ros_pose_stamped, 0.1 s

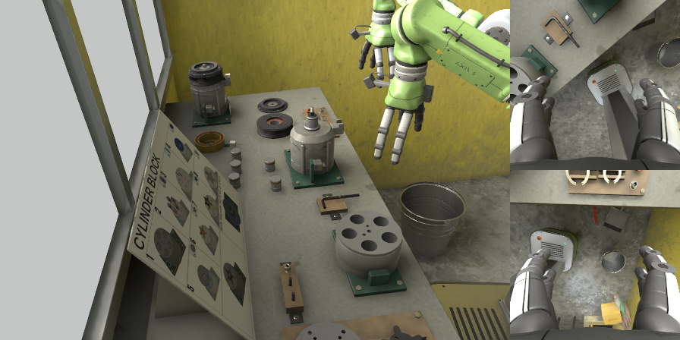R 382 -387 166, 3 0 -100, 23 -97 0, 126, tips 18 -74 147, 18 74 147, -18 74 147, -18 -74 147. L 389 1 167, 1 -3 -100, -50 -87 2, 126, tips 18 74 147, 18 -74 147, -18 -74 147, -18 74 147. Base. Camera 595 788 637, 12 -81 -57, -99 -10 -8
right_pose: {position: {x: 0.3815, y: -0.3867, z: 0.1659}, orientation: {x: 0.993, y: 0.118, z: 0.013, w: 0.001}}
right_gripper: {position: 0.1261}
right_thumb: {thumb_x: 0.0184, thumb_y: -0.0738, thumb_z: 0.1467}
right_index: {index_x: 0.0184, index_y: 0.0736, index_z: 0.1467}
right_middle: {middle_x: -0.0184, middle_y: 0.0736, middle_z: 0.1467}
right_ring: {ring_x: -0.0184, ring_y: -0.0736, ring_z: 0.1467}
left_pose: {position: {x: 0.3888, y: 0.0009, z: 0.1665}, orientation: {x: 0.966, y: -0.258, z: 0.007, w: 0.013}}
left_gripper: {position: 0.1261}
left_thumb: {thumb_x: 0.0184, thumb_y: 0.0740, thumb_z: 0.1466}
left_index: {index_x: 0.0184, index_y: -0.0741, index_z: 0.1465}
left_middle: {middle_x: -0.0184, middle_y: -0.0741, middle_z: 0.1465}
left_ring: {ring_x: -0.0184, ring_y: 0.0741, ring_z: 0.1465}
base: {forward: 0.0000, left: 0.0000, turn_left: 0.000}

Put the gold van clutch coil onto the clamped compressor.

left_pose: {position: {x: 0.3889, y: 0.0007, z: 0.1670}, orientation: {x: 0.966, y: -0.258, z: 0.007, w: 0.013}}
